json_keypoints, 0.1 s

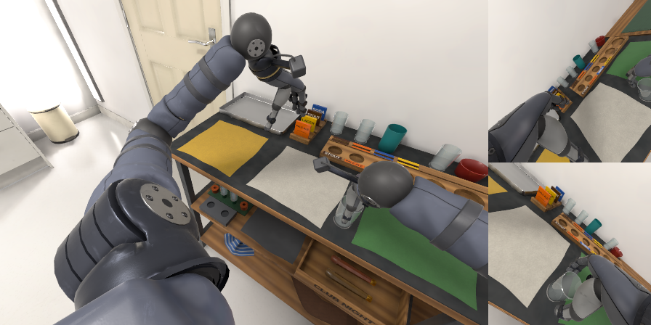R 499 173 70, 0 0 -100, 94 35 0, 65, tips 15 7 125, 24 87 126, 6 87 125, -10 40 66, -21 39 60. L 465 396 226, 0 0 -100, -100 0 0, 96, tips 15 12 123, 21 -106 124, 4 -106 125, -13 -107 122, -28 -104 102. Base. Head 54 43. Camera 98 68 521, 43 59 -68, 81 -58 0
{"right": {"points": [499.4, 172.9, 190.0, 459.3, 158.2, 70.0, 539.3, 188.1, 70.0], "thumb": [15.2, 6.6, 124.8], "index": [23.6, 87.0, 125.7], "middle": [6.4, 86.9, 125.2], "ring": [-9.7, 40.4, 66.2], "little": [-21.1, 39.3, 59.7]}, "left": {"points": [465.0, 396.4, 345.5, 407.0, 396.3, 225.5, 523.0, 396.3, 225.5], "thumb": [15.0, 12.0, 123.1], "index": [21.1, -105.7, 124.2], "middle": [4.0, -106.2, 125.3], "ring": [-12.6, -106.9, 121.5], "little": [-28.2, -104.4, 102.2]}, "base": [0.0, 0.0, 0.000], "head": [0.949, 0.752]}

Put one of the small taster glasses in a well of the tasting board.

{"right": {"points": [499.4, 173.2, 185.8, 459.0, 158.3, 65.8, 539.8, 188.4, 65.9], "thumb": [15.3, 5.9, 124.7], "index": [23.5, 87.3, 125.7], "middle": [6.4, 87.3, 125.2], "ring": [-9.7, 40.4, 66.3], "little": [-20.9, 39.4, 59.9]}, "left": {"points": [464.9, 396.2, 345.6, 406.8, 396.1, 225.6, 522.8, 396.1, 225.6]}, "head": [0.946, 0.751]}
